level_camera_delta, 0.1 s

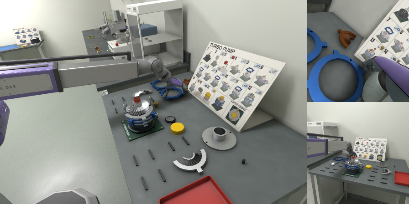R 70 496 828, -4 100 -1, 95 4 31, 93, tips 15 -21 116, 21 113 114, 4 114 118, -13 119 111, -28 112 91. Base. Camera 516, -6 54 84, 99 11 0

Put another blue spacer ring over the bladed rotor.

R500509500500500500500t500506503i500495503m500495503r500493504l500495504 B500500500
